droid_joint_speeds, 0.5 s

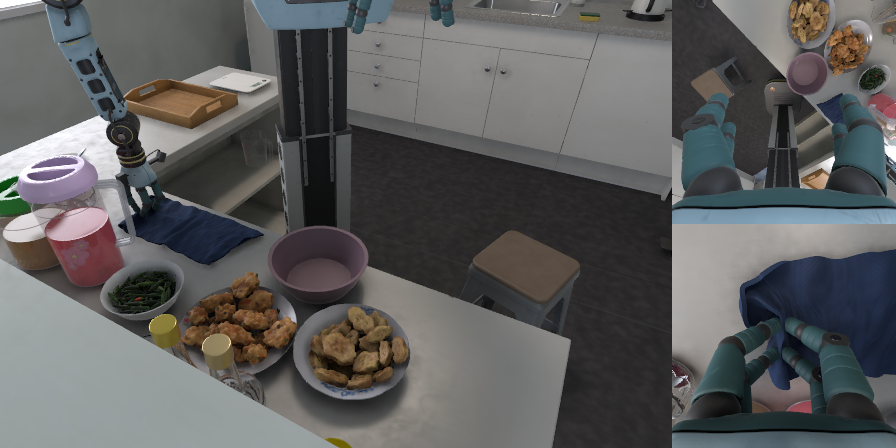R joints 32 87 -122 98 3 -11 44, 76 -487 25, -1 -2 -100, 70 71 -2, 0, tips 18 -8 131, 19 7 131, -19 3 131, -19 -12 131. L joints 114 8 -95 67 -67 98 -30, 495 -5 535, 0 0 -100, 0 -100 0, 112, tips 19 66 131, 19 -66 131, -19 -66 131, -19 66 131. Torso joints 903. Camera 1120 -270 678, -77 21 -60, 27 96 -1

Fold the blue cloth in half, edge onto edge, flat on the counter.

[-0.02, -0.01, 0.01, -0.01, -0.08, 0.01, 0.09, 1.00, 0.000, 0.000, 0.000, 0.000, 0.000, 0.000, 0.000, 0.000, 0.000, 0.000, 0.000, 0.000, 0.00, 0.00, 0.00, 0.00, 0.00, 0.00, 0.00, 0.00, 0.000, 0.000, 0.000, 0.000, 0.000, 0.000, 0.000, 0.000, 0.000, 0.000, 0.000, 0.000, 0.000]
